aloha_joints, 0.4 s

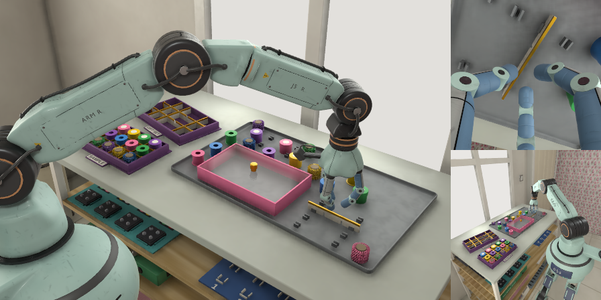R joints 128 63 56 8 66 -41, -432 -533 59, 1 0 -100, -1 -100 0, 22, tips 0 -19 147, 16 9 147, -17 10 147. Torso joints 266. Base. Camera -846 297 737, 57 -64 -52, -75 -66 -2
[2.227, 1.103, 0.977, 0.134, 1.155, -0.710, 0.15, 0.000, -0.019, 0.147, 0.016, 0.009, 0.147, -0.017, 0.010, 0.147, 0.266, 0.000, 0.000, 0.000]

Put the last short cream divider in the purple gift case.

[2.226, 1.106, 0.982, 0.133, 1.145, -0.709, 0.15, 0.000, -0.019, 0.147, 0.016, 0.009, 0.147, -0.017, 0.010, 0.147, 0.266, 0.000, 0.000, 0.000]
